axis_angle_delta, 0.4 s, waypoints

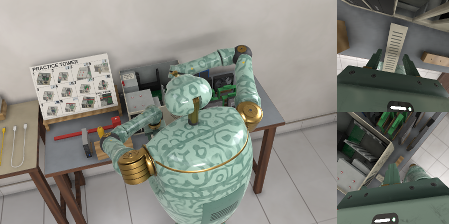R 451 -185 1068, 21 -30 -93, -82 -58 0, 0. L 473 -9 819, 8 -3 -100, -25 -97 1, 58. Base. Camera -684 432 2238, 65 -29 -70, -46 -88 -6

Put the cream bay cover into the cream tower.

right position: 0.0 0.0 0.0
left position: -1.7 0.5 0.7; rotation: 0.27 0.96 0.00 22.8
